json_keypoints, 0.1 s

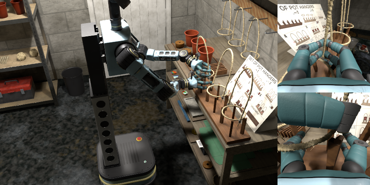R 605 -41 840, 99 8 -8, 9 -100 1, 94, tips 19 -55 132, 19 55 131, -19 55 131, -19 -55 131. L 604 -75 920, 49 -85 -19, -87 -50 -1, 0, tips 19 3 128, 19 0 127, -19 -9 130, -19 7 129. Base. Camera -63 -1539 1931, 11 80 -59, 98 -18 -7
{"right": {"points": [485.7, -51.2, 850.5, 600.0, 15.4, 839.5, 609.6, -97.7, 841.1], "thumb": [18.6, -54.6, 131.5], "index": [18.6, 55.2, 131.3], "middle": [-18.6, 54.9, 131.3], "ring": [-18.6, -54.6, 131.0]}, "left": {"points": [544.9, 27.4, 943.7, 595.1, -79.6, 920.3, 612.4, -69.6, 920.5], "thumb": [19.1, 3.4, 127.9], "index": [18.6, 0.3, 127.4], "middle": [-18.6, -8.5, 129.7], "ring": [-18.6, 6.5, 129.5]}, "base": [0.0, 0.0, 0.000]}

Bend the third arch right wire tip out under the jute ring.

{"right": {"points": [486.0, -52.7, 851.9, 599.6, 15.5, 838.6, 610.5, -99.4, 844.5], "thumb": [18.6, -54.5, 131.6], "index": [18.6, 57.2, 130.3], "middle": [-18.6, 55.1, 131.2], "ring": [-18.6, -55.0, 130.9]}, "left": {"points": [543.8, 28.2, 938.3, 593.6, -79.1, 915.5, 610.9, -69.2, 915.5], "thumb": [18.8, -15.1, 116.2], "index": [18.6, 24.3, 109.4], "middle": [-18.6, 28.6, 101.7], "ring": [-18.6, -30.3, 99.6]}, "base": [0.1, 0.2, 0.000]}
